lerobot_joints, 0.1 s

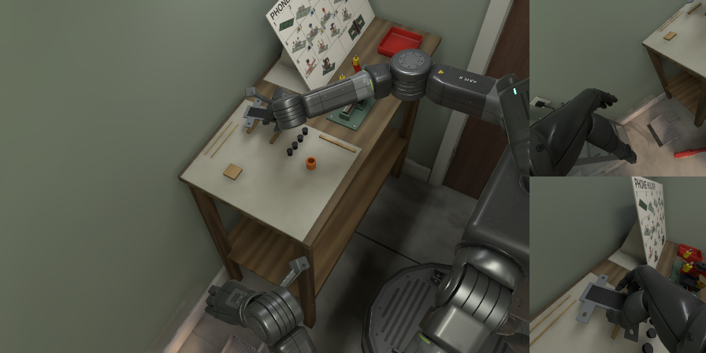R joints 91 5 -88 59 38 -94 136, 694 -75 899, 46 10 -88, 27 -96 4, 25, tips 15 19 124, 16 72 125, 6 45 63, -10 43 56, -22 41 51. L joints 16 66 25 122 70 -98 20, 396 429 987, 0 0 -100, -100 0 0, 96, tips 15 12 123, 21 -106 124, 4 -106 125, -13 -107 122, -28 -104 102. Torso joints 226. Base. Camera 114 592 1926, 38 -40 -84, -82 -57 -10
{"right_j1.pos": 90.8, "right_j2.pos": 5.3, "right_j3.pos": -88.3, "right_j4.pos": 59.3, "right_j5.pos": 38.2, "right_j6.pos": -93.8, "right_j7.pos": 136.3, "right_grip.pos": 26, "right_thumb_x.pos": 14.9, "right_thumb_y.pos": 18.8, "right_thumb_z.pos": 124.2, "right_index_x.pos": 15.5, "right_index_y.pos": 72.1, "right_index_z.pos": 125.3, "right_middle_x.pos": 6.2, "right_middle_y.pos": 45.3, "right_middle_z.pos": 62.6, "right_ring_x.pos": -9.9, "right_ring_y.pos": 43.2, "right_ring_z.pos": 55.5, "right_little_x.pos": -21.9, "right_little_y.pos": 41.3, "right_little_z.pos": 50.7, "left_j1.pos": 16.4, "left_j2.pos": 66.1, "left_j3.pos": 25.1, "left_j4.pos": 121.8, "left_j5.pos": 69.9, "left_j6.pos": -98.1, "left_j7.pos": 19.7, "left_grip.pos": 100, "left_thumb_x.pos": 15.0, "left_thumb_y.pos": 12.0, "left_thumb_z.pos": 123.1, "left_index_x.pos": 21.1, "left_index_y.pos": -105.6, "left_index_z.pos": 124.2, "left_middle_x.pos": 4.0, "left_middle_y.pos": -106.2, "left_middle_z.pos": 125.3, "left_ring_x.pos": -12.6, "left_ring_y.pos": -106.9, "left_ring_z.pos": 121.5, "left_little_x.pos": -28.2, "left_little_y.pos": -104.4, "left_little_z.pos": 102.2, "t1.pos": 225.5, "forward.pos": 0.0, "left.pos": 0.0, "turn_left.pos": 0.0}

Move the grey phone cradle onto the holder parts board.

{"right_j1.pos": 88.8, "right_j2.pos": 1.4, "right_j3.pos": -90.4, "right_j4.pos": 52.7, "right_j5.pos": 37.6, "right_j6.pos": -89.6, "right_j7.pos": 137.2, "right_grip.pos": 10, "right_thumb_x.pos": 16.6, "right_thumb_y.pos": 36.6, "right_thumb_z.pos": 120.4, "right_index_x.pos": 17.5, "right_index_y.pos": 53.8, "right_index_z.pos": 120.4, "right_middle_x.pos": 6.3, "right_middle_y.pos": 45.0, "right_middle_z.pos": 63.1, "right_ring_x.pos": -9.9, "right_ring_y.pos": 42.7, "right_ring_z.pos": 55.8, "right_little_x.pos": -21.1, "right_little_y.pos": 40.4, "right_little_z.pos": 51.4, "left_j1.pos": 16.1, "left_j2.pos": 65.9, "left_j3.pos": 25.1, "left_j4.pos": 121.8, "left_j5.pos": 69.8, "left_j6.pos": -98.0, "left_j7.pos": 19.7, "left_grip.pos": 100, "left_thumb_x.pos": 15.0, "left_thumb_y.pos": 12.0, "left_thumb_z.pos": 123.1, "left_index_x.pos": 21.1, "left_index_y.pos": -105.6, "left_index_z.pos": 124.2, "left_middle_x.pos": 4.0, "left_middle_y.pos": -106.2, "left_middle_z.pos": 125.3, "left_ring_x.pos": -12.6, "left_ring_y.pos": -106.9, "left_ring_z.pos": 121.5, "left_little_x.pos": -28.2, "left_little_y.pos": -104.4, "left_little_z.pos": 102.2, "t1.pos": 226.9, "forward.pos": 0.0, "left.pos": -0.1, "turn_left.pos": 0.0}
